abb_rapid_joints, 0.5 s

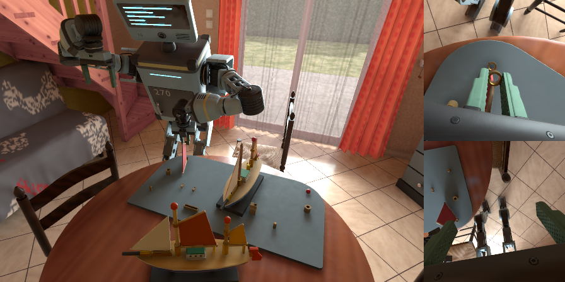R joints 134 24 -73 86 -72 115 -111, 476 -114 462, 0 0 -100, 0 -100 0, 110. L joints 115 44 -109 135 92 -73 -77, 281 150 129, -25 -6 -97, -24 97 0, 18. Torso joints 430. Base. Camera 1269 603 779, -82 -26 -51, -31 95 1
T_ROB_R: MoveAbsJ [133.8,23.6,-72.7,85.8,-72.1,115.4,-111.1], vmax, fine, tool0;
T_ROB_R: g_MoveTo 110.0;
T_ROB_L: MoveAbsJ [114.6,43.7,-108.7,134.7,92.3,-73.0,-77.4], vmax, fine, tool0;
T_ROB_L: g_MoveTo 18.0;
Set_torso [430.0];
Set_base [0.0,0.0,0.0];

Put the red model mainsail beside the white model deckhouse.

T_ROB_R: MoveAbsJ [133.5,23.7,-72.9,85.9,-72.2,115.2,-111.1], vmax, fine, tool0;
T_ROB_L: MoveAbsJ [122.9,52.3,-103.8,137.1,103.1,-75.6,-69.1], vmax, fine, tool0;
T_ROB_L: g_MoveTo 1.1;
Set_torso [431.8];
